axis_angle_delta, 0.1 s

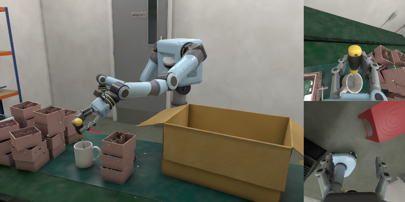R 509 -241 15, -4 0 -100, 0 -100 0, 104. L 809 551 211, 83 21 -52, 44 -81 38, 31. Camera 926 1475 576, -41 -87 -28, -90 43 0

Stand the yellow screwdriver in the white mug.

right position: 0.0 0.0 0.0
left position: -0.2 -1.2 -3.3; rotation: 0.93 0.36 0.06 1.0; gripper: 1.8
